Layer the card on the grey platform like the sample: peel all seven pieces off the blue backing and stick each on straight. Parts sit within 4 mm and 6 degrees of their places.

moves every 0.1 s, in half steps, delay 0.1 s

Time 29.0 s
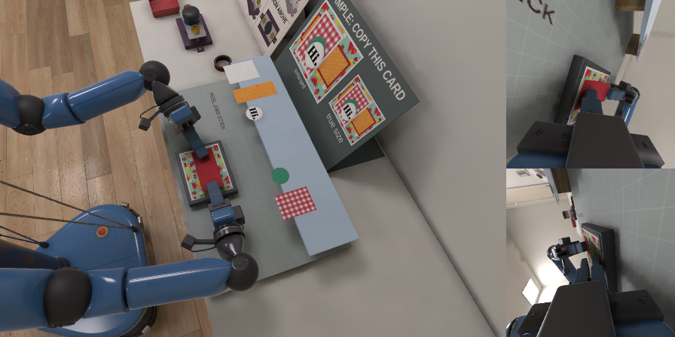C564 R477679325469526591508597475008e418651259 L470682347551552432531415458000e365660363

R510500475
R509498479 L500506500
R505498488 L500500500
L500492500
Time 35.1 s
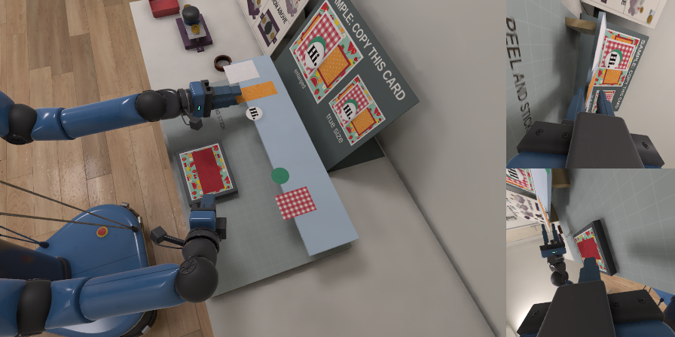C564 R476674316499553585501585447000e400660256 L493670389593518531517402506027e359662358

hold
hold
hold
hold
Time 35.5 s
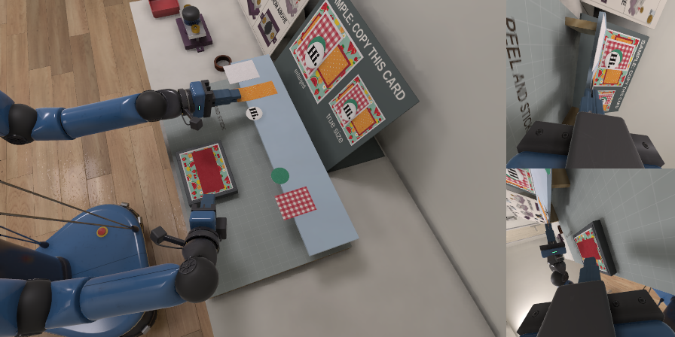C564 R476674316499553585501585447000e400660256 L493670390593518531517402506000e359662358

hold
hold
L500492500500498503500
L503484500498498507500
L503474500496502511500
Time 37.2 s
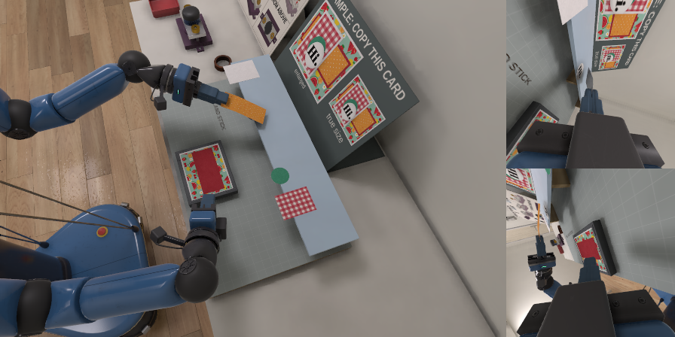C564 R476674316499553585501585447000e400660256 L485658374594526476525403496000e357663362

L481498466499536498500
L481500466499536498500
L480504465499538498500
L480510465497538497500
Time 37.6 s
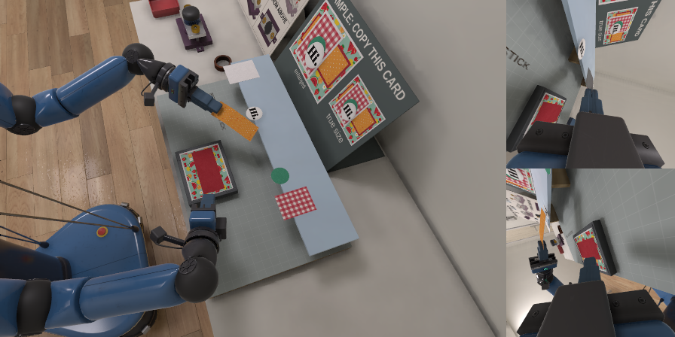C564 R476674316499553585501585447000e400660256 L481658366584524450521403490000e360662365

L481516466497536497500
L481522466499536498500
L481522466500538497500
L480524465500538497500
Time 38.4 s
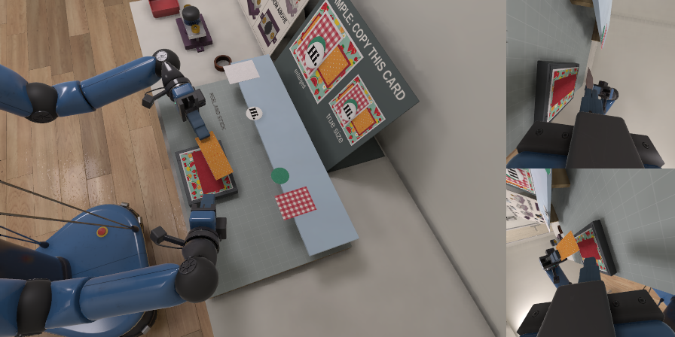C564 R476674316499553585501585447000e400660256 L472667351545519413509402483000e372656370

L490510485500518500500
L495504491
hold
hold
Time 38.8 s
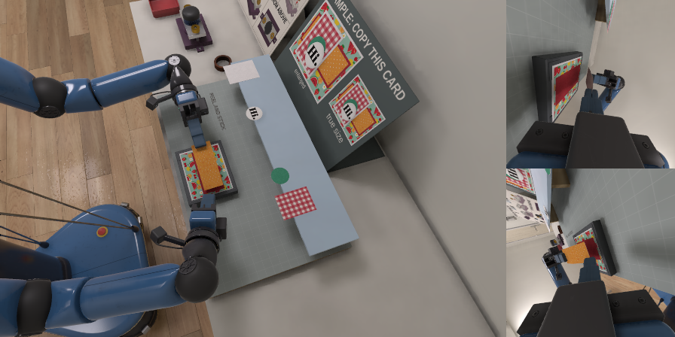C564 R476674316499553585501585447000e400660256 L470670347532519407506402483000e377653371

hold
R499502508 L501504502502500499500
R500506518 L500510503
R499508533 L498520504503502500500
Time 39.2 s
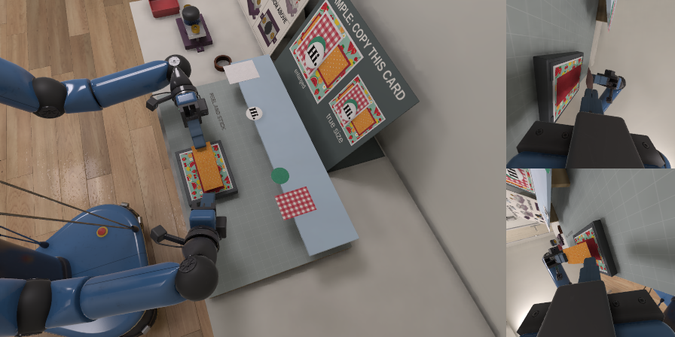C564 R476674317499553585501585447000e400660256 L470671347532519407506402482000e377653371

R497512545 L498528507504502502500
R498514549 L498526507504500502500
R500514545 L497524505504500502500
R498516531 L498520504505500503500
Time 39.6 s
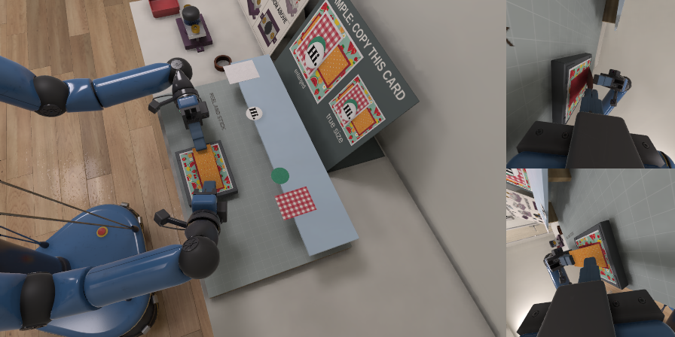C564 R476677327499553585501585447000e400660259 L469676348531522407507402479000e378653372

R498518515 L500514503507500502500
R498518504 L498510501
R498516501 L497506500503500500500
R500512500
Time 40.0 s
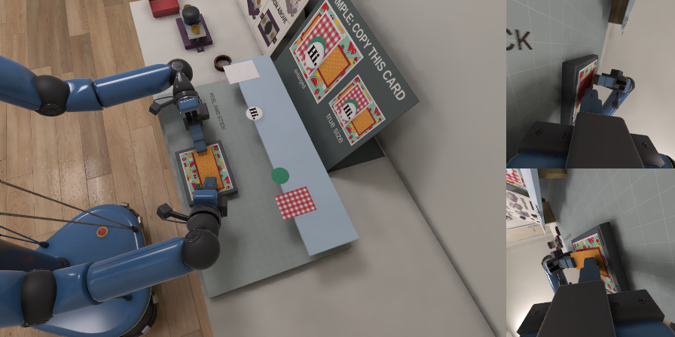C564 R476681330499553585501585447000e400660260 L469679349531525408508403476000e378653372

R500510500 L500500500
hold
hold
L500502500500500500510
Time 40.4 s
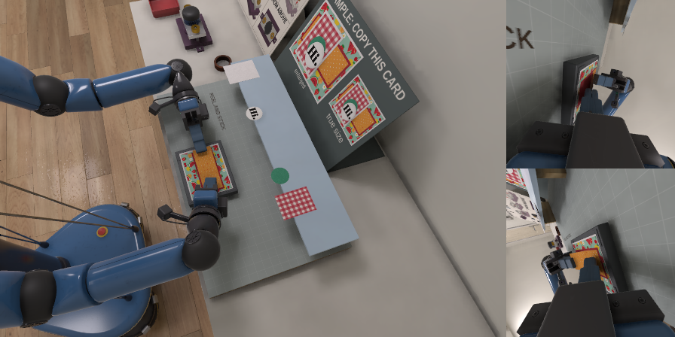C564 R476681330499552585501585448000e400660260 L469679349531526408508403475000e378653372

L500500500500500500509
hold
hold
hold
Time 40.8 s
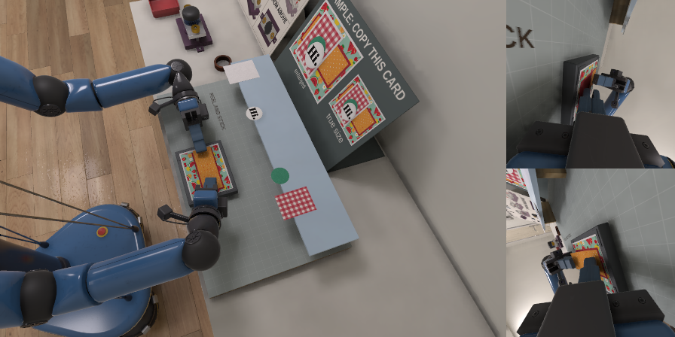C564 R476681330499552585501585448000e400660260 L469679349531526408508403475008e378653372

hold
L500500503
L499500508
L496500517
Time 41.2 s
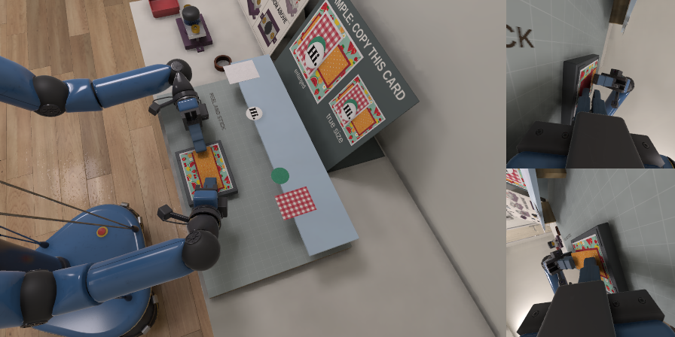C564 R476681330499552585501585448000e400660260 L469679349531526408508403475008e378653372

L493500525
L493500525
L494498521
L496498514
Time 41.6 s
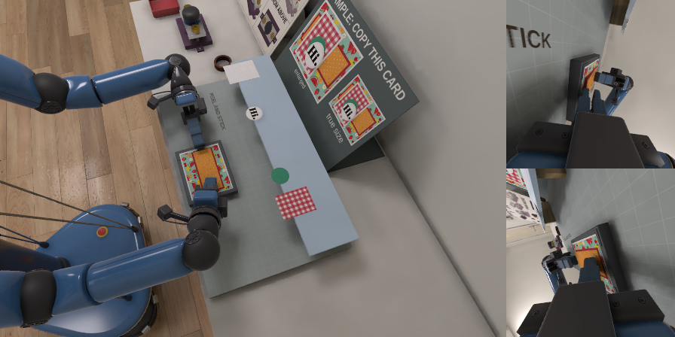C564 R476681330499552585501585448000e400660260 L467679354531526408508403475008e378652374

L498500507
hold
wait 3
L503502500
hold
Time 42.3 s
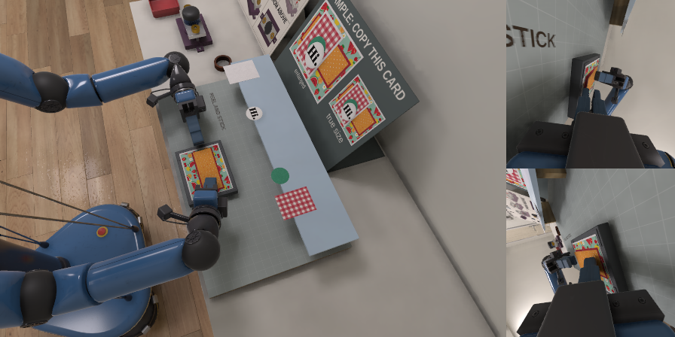C564 R476681330499552585501585448000e400660260 L467679355531526408508403475008e378652375

L503500500
L503500500
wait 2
R500504500 L503496503500498500500
R498498501 L504490507500494500500
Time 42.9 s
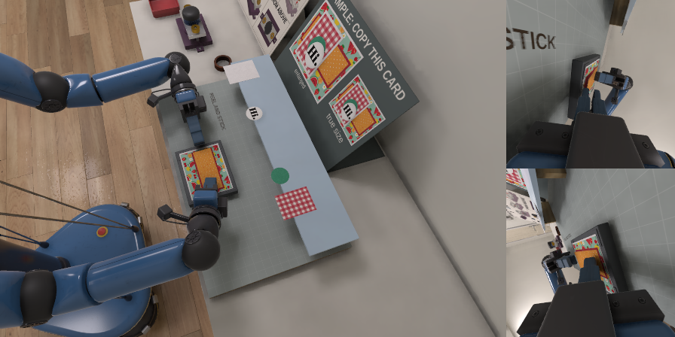C564 R476681330499552585501585448000e400660260 L467679355531526408508403475008e378652375

R497490505497500500500 L504482517499484498500
R495484512 L507476529499476498524
R488488529 L507476536497470497500
R484498543 L507482539498466494500
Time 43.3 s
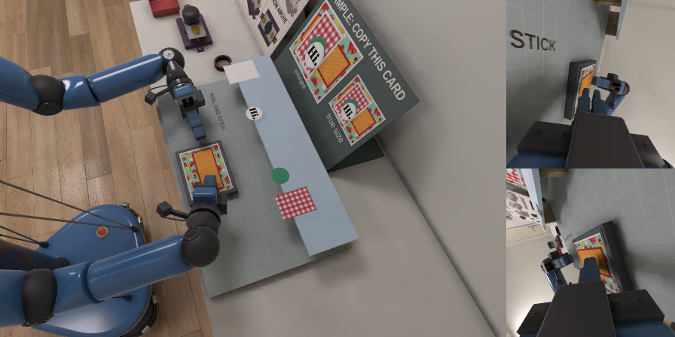C564 R475680332499553585501585447000e400660260 L468676359541525412510403477008e373655374

R486510536 L509490540499464496500
R491514521 L510494542497462497500
R497514508 L511496540497464497500
R501510502 L510496539499464496500
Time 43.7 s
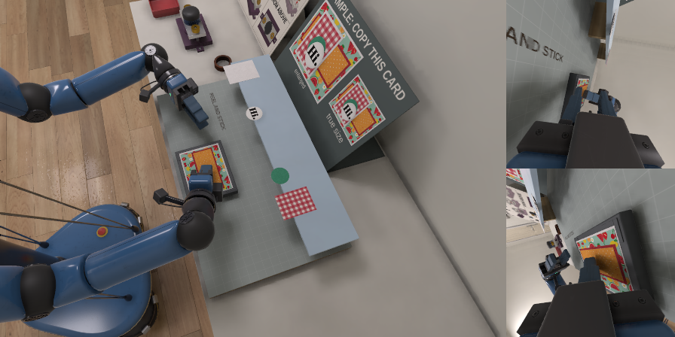C564 R473681339499553585501585447000e399660262 L470673368564523426513403481032e364659371

R500510500 L511496540499464496500
R500508500 L511496540499464496500
R500504500 L513496542497462497500
R502498499 L511498540496462495500
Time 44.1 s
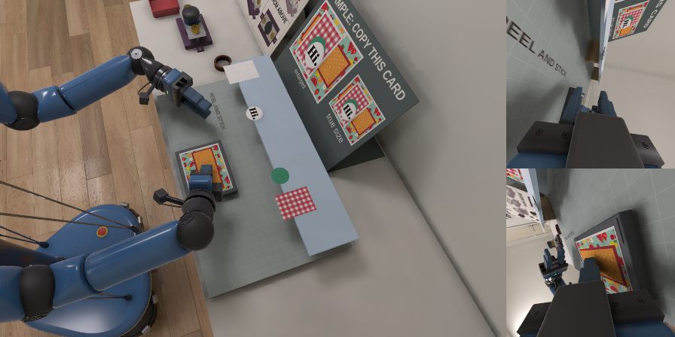C564 R473681339499553585501585447000e399660262 L473672377582520446515402486032e357662367

R506486495498496501500 L511496540498464494500
R514474488500490500500 L510494542499464496500
R527472476500480500500 L509496540499464496500
R538474467500472500500 L510496539499464496500
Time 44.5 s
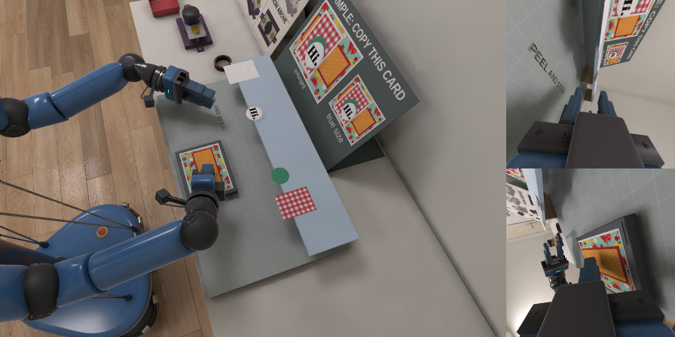C564 R474678338496553585503585447000e402659263 L475671387594516471515401492032e351664363

R536478471500474500500 L511496540497464497500
R524486479500482500500 L511496540497462497500
R511492491 L509496540497462497500
L507496542499464496500
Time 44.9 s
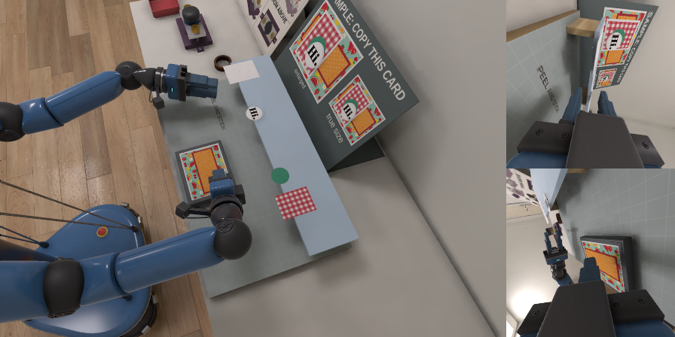C564 R481674332481553583512585449000e415652264 L478670395599514498514401498032e348664361

L507496536500468497500
L508498533499470498500
R502502499500498500500 L507498529497474497500
L506496522499482498500
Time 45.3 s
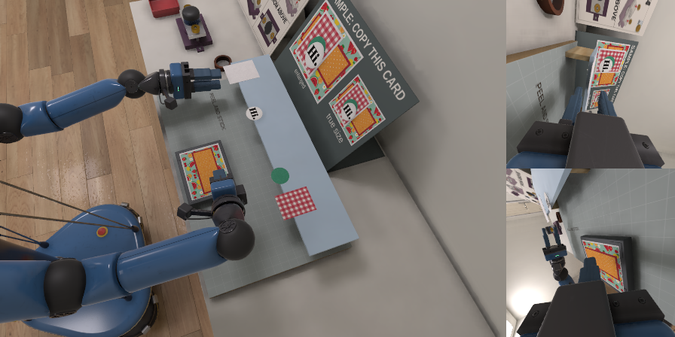C564 R481674332480553583512585449000e416652264 L480669404597512523512401502032e349664360

L503496513499488498500
R497498500
hold
hold
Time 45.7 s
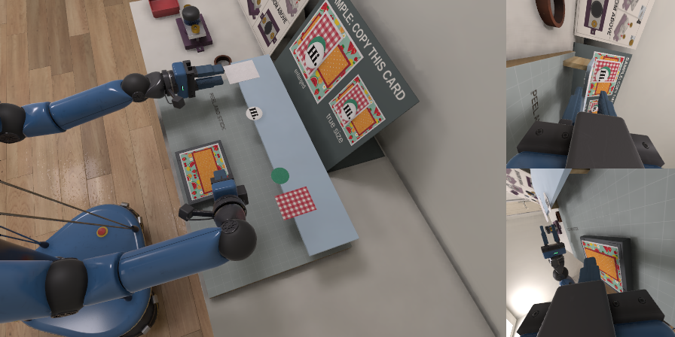C564 R481674332480553582513585449000e416652264 L481669407594510532510401504032e350664360

hold
hold
L504500502
L510500505
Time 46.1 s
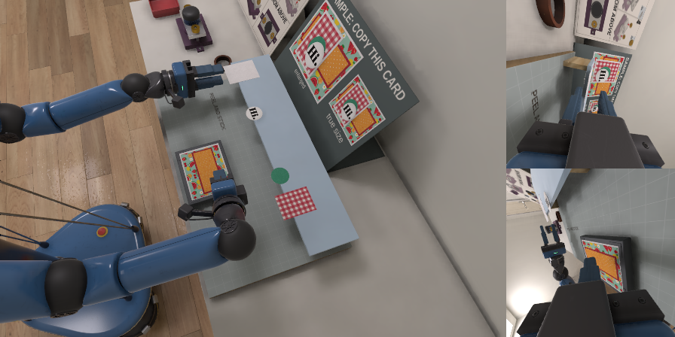C564 R481674332480553582513585449000e416652264 L481669407594510532510401504032e350664360

L517500507
L522500507
L521502506501500502500
L514500504
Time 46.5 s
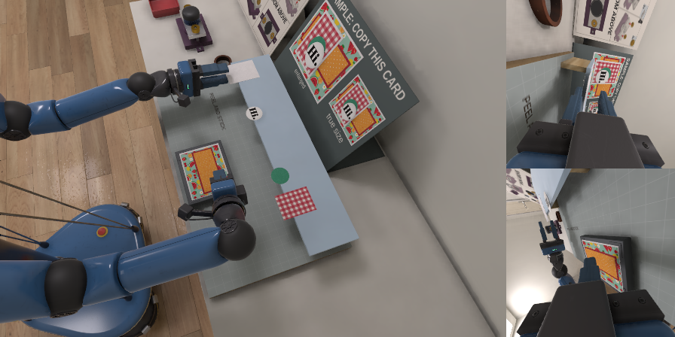C564 R481674332480553582513585449000e416652264 L485669408594510532510401504032e354663361

L505500503
hold
hold
L499500498500500500468
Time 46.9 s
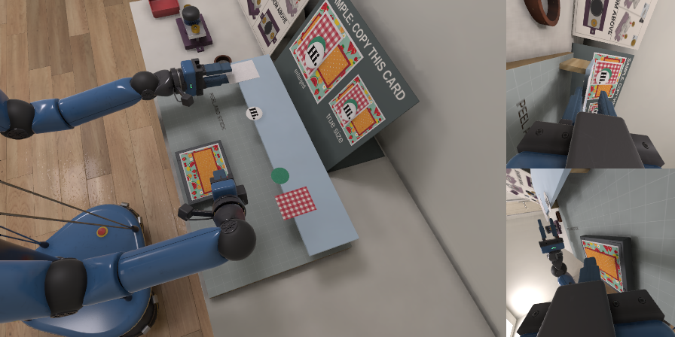C564 R481674332480553582513585449000e416652264 L486669409594511532510401503032e356663362

L500500500
hold
hold
hold
hold
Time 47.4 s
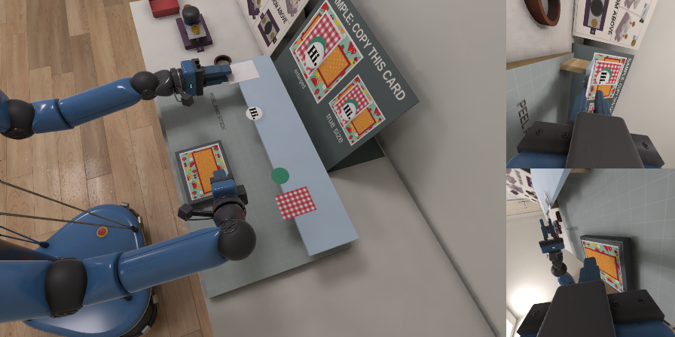C564 R481674332480553582513585449000e416652264 L486670409594512532511401504012e356663362

hold
hold
R500500500 L499500498
hold
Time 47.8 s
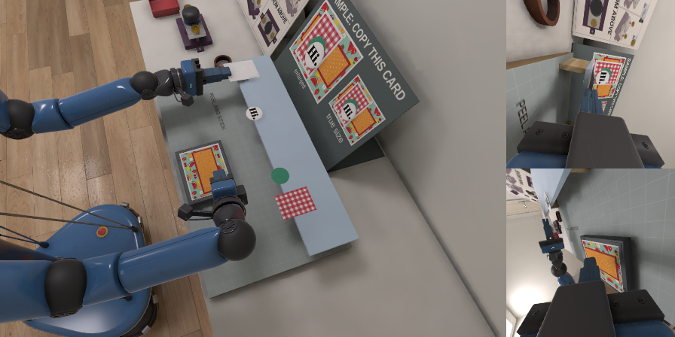C564 R481674332480553582513585449000e416652264 L486669409594511532510401503000e356663362

hold
hold
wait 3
L497498500
hold
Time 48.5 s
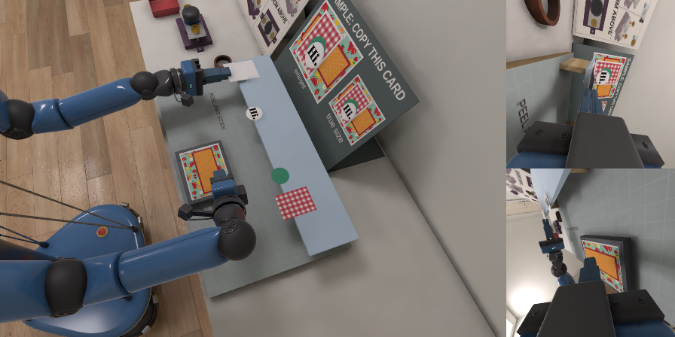C564 R481674332480553582513585449000e416652264 L486669409594511532510401503000e356663362

hold
hold
L502494499498500504500
L500486497496500511500
L498478489495500515500
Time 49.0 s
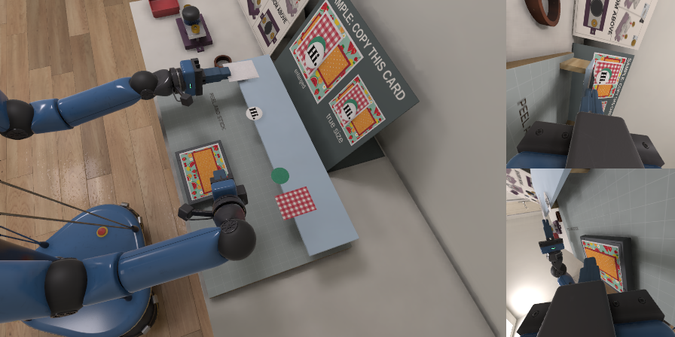C564 R481674332480553582513585449000e416652264 L486669409594512532512401504000e356663362

L492474473495500515500
L482478449
L474486424
L469494410
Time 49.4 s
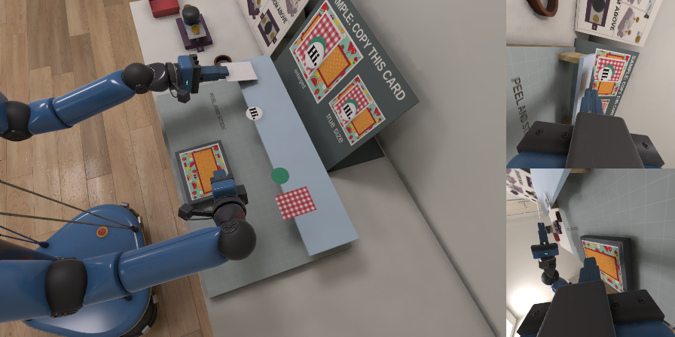C564 R481674332480553582513585449000e416652264 L484664402592522532521402507000e354663360

L467498404
L468500403
L468504403
L468512403
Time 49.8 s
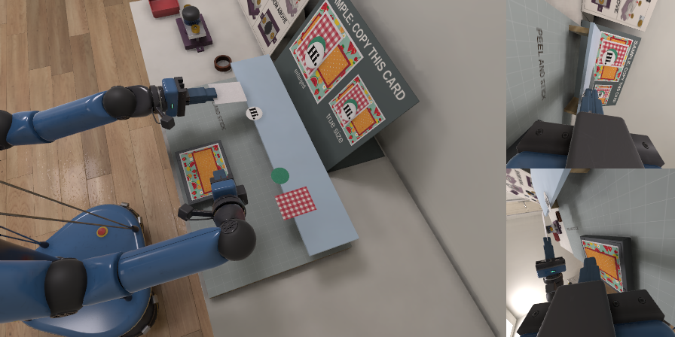C564 R481674332480553582513585449000e416652264 L477663382592522532521402507000e344665355

L470520404
L470526407
L470530407
L471530409
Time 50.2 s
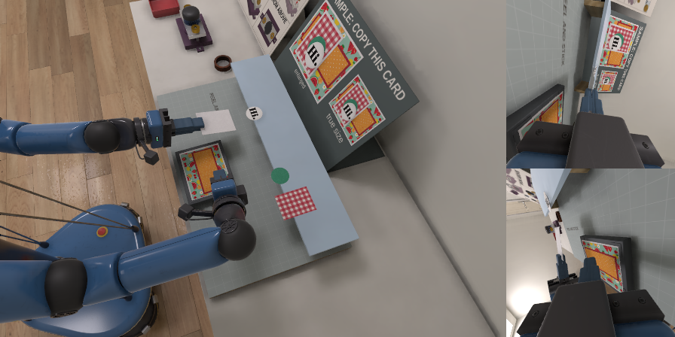C564 R481674332480553582513585449000e416652264 L469667360592522532521402507000e337666354

L472528413
L478522432
L486516457
L493508480
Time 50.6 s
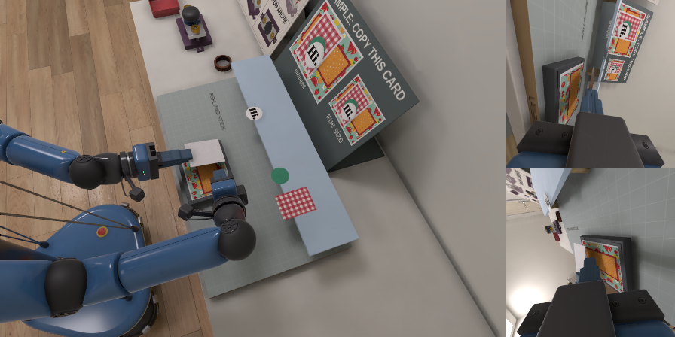C564 R481674332480553582513585449000e416652264 L463673342592522532521402507000e335666354

hold
hold
hold
R498502507 L500504500
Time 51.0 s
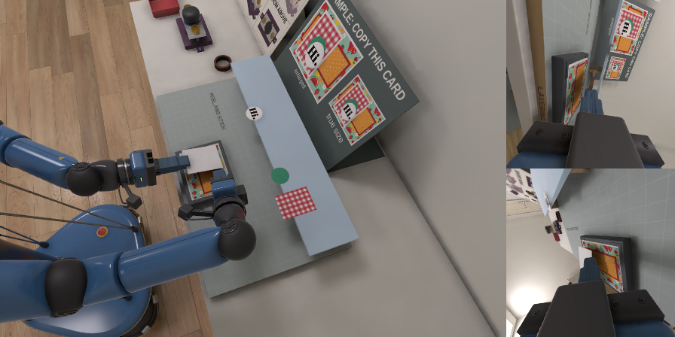C564 R481674332480553582513585449000e416652264 L462674340592522532521402507000e335666354

R494504518 L500510500
R492508533 L500516500
R488512545 L499520498
R487514549 L499518498
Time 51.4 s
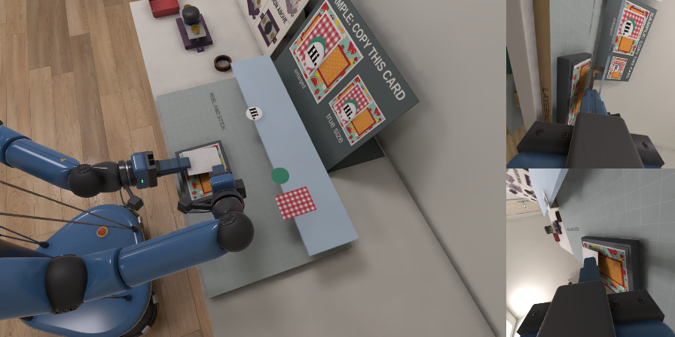C564 R480675337479553582513585449000e416652265 L462677339592522532521402507000e335666354

R488514545498502501500 L500510500
R492516531
R496516517 L500500500
R498518507
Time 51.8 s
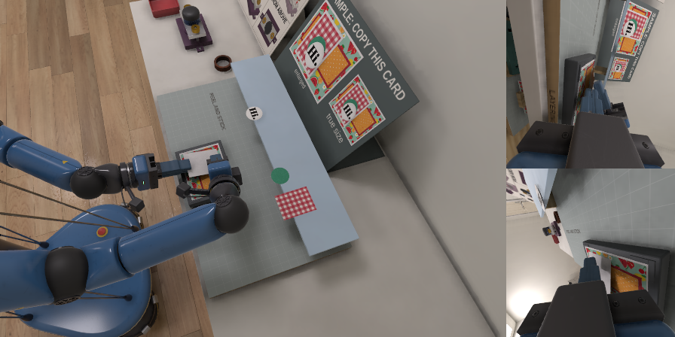C564 R478679345480553582512585448000e415651269 L462679339592522532521402507000e335666354

R498516501
R499514498
R500514500499500498500
hold
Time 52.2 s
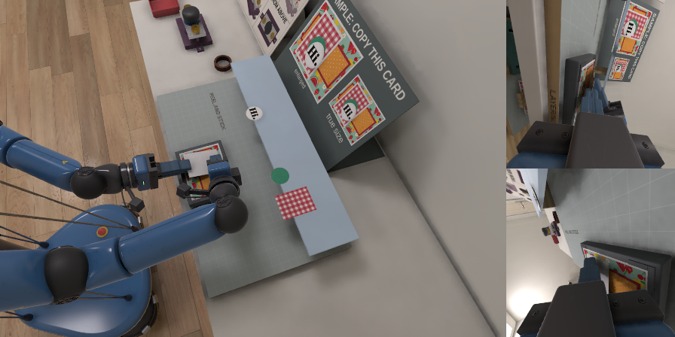C564 R478681346480553583512585449000e415651269 L462679339592522532521402507000e335666354

R502512499
hold
hold
L501500502500500500500
hold
hold
hold
L501500502
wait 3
L503500500500500500510
L503500500500500500509
hold
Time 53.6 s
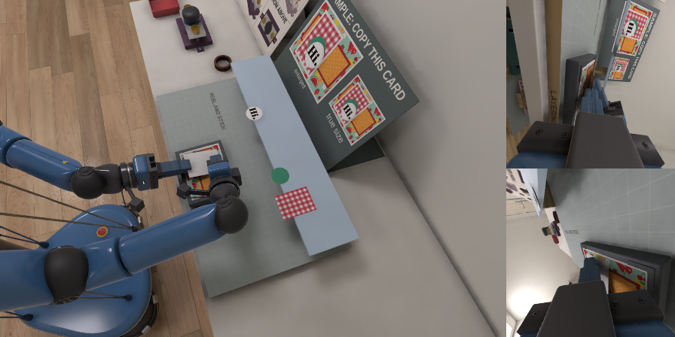C564 R478681346480552583512585449000e415651269 L462679339592522531521402507000e335666354

hold
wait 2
L500500500
L496498498
L490496495
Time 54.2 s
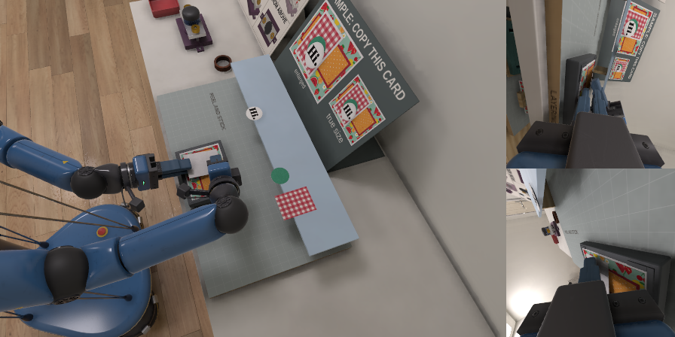C564 R478681346480553583512585449000e415651269 L462679339592522531521402507009e335666354

L481496493
L477496491
R500506500 L478496493
R500498500 L485500495
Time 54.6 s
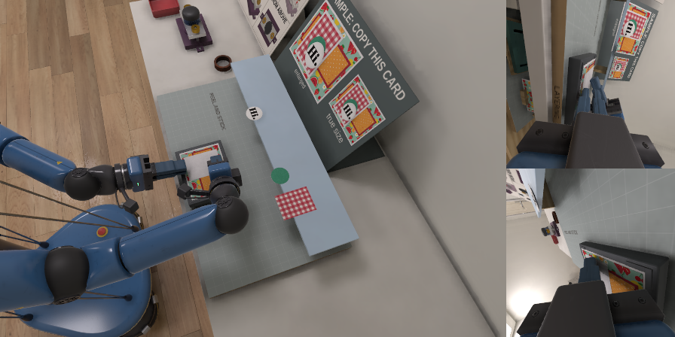C564 R478681346480553583512585449000e415651269 L459678338592522531521402507008e333666355

R496490498 L493500498
R486486496
R470490489
R458500486
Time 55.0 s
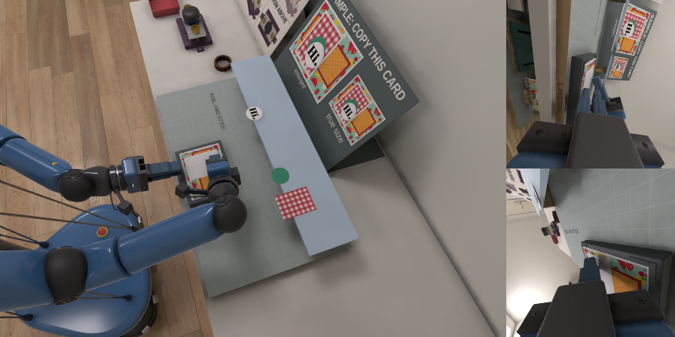C564 R477680345480553582513585448000e414652269 L457678337592522531521402507008e331666356

R465510488
R483514493
R495514497
R500510500
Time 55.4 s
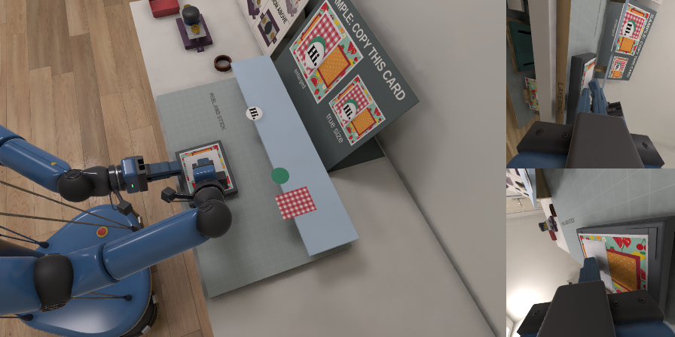C564 R470681343480554582513584448000e407656266 L456678337592522531521402507008e331666356

R500510500
hold
hold
hold
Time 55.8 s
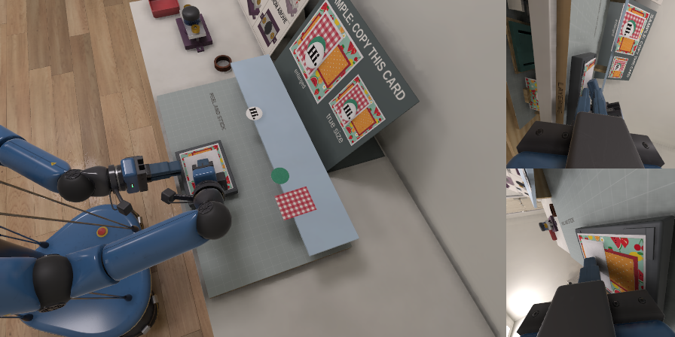C564 R470681343480553583513585449000e407656266 L456678337592522531521402507008e331666356

hold
R500504500 L503496503500502500500
R500496500 L504494505501506502492
R505484496500504500500 L508494509501516504500
R511472491503512497530 L511494512502526506500
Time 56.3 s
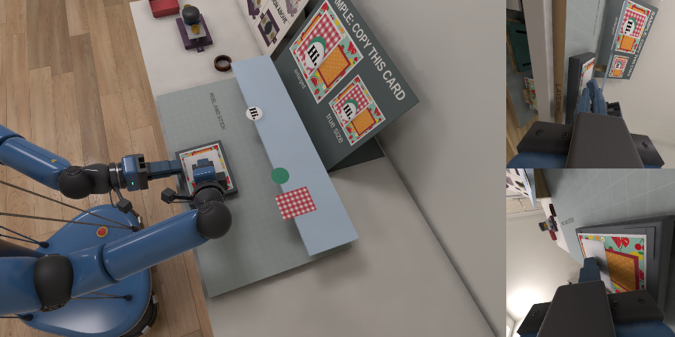C564 R470681343480553582512585448000e407656266 L457678338593523528522403506008e331666356

R520468483505520496500 L509494513504530507500
R526472478507526496500 L509494513504532507500
R530480477509528495500 L512496514502532506500
R528490478509526495500 L512498514502528506500
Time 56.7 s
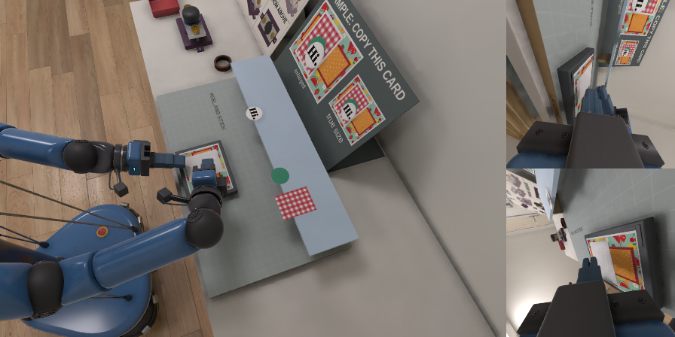C564 R475674339496550587506587451009e404658263 L459677341596528506528404498000e326665356

R528492478509526495500 L512498514502526506500
R528494478507526496500 L511498512504528507500
R528496478509528495500 L511496512504530507500
R531496475510530494500 L512496514504532507500
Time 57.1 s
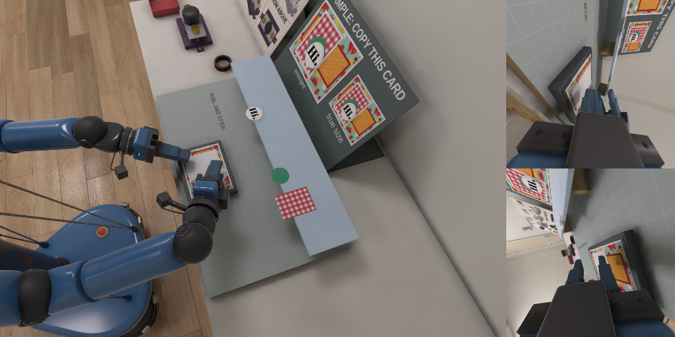C564 R481673334515544588500589455030e398661260 L462676344594533487531406490000e327665354

R534496473509532495500 L515498514504534507500
R536496471512534495500 L515496514504536507500
R538496470512536495500 L513496515504538507500
R538496470510536494500 L514496517505538509500
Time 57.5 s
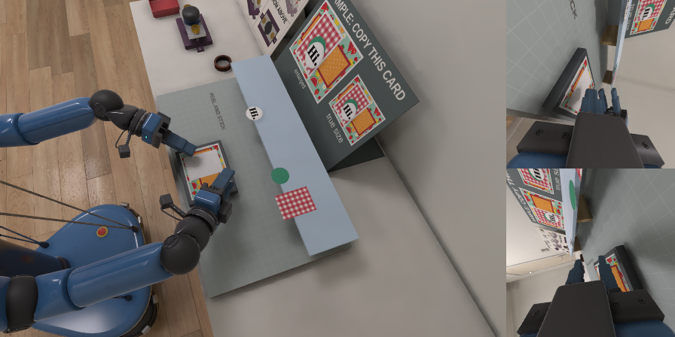C564 R489672328538536585493593464030e391663258 L465675348585538464532408479000e336666354

R536496471510536494500 L514496517504538510500
R536496471510536494500 L514498517504536510500
R538494470510536494500 L516498518505536509500
R538494470510536494500 L514496517505536509500
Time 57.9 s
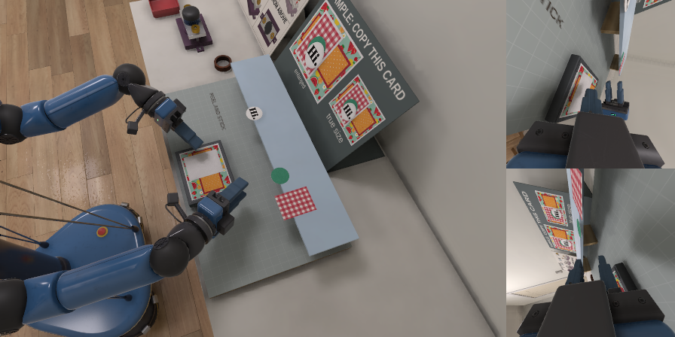C564 R497671321562528573489596473030e385664256 L468675351569545443530411467000e351664359

R538496470510536494500 L514496517504536510500
R536498471510536494500 L516498518504536510500
R538496470510536494500 L514496517502536509500
R535496470510534494500 L510496515504532507500
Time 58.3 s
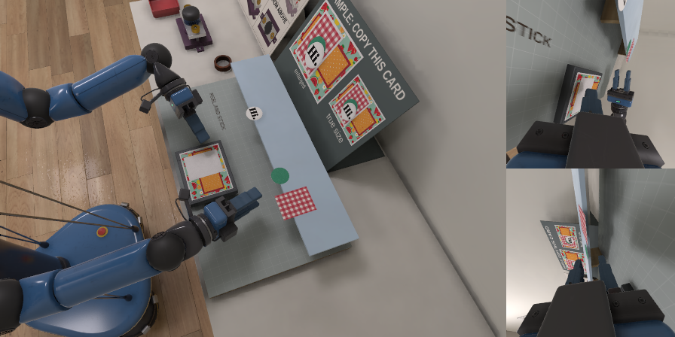C564 R506670314581519556488598485030e382665256 L472674355548550428525414457000e368658367

R529496475509530495500 L508498512504522505500
R526496478507526496500 L505498506503512503500
R523496480507522496500 L503498503501506502500
R517496483506518498500
